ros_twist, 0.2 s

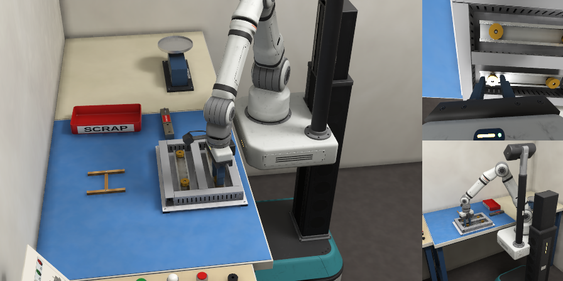R 304 405 895, 0 0 -100, 14 -99 0, 32. Base. Camera 529 1731 1959, -12 -81 -57, -99 15 0

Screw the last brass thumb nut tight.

twist: {linear: {x: 0.000, y: 0.000, z: 0.000}, angular: {x: 0.00, y: 0.00, z: 2.02}}
gripper: {position: 0.032}
cmd_vel: {linear: {x: 0.000, y: 0.000}, angular: {z: 0.00}}
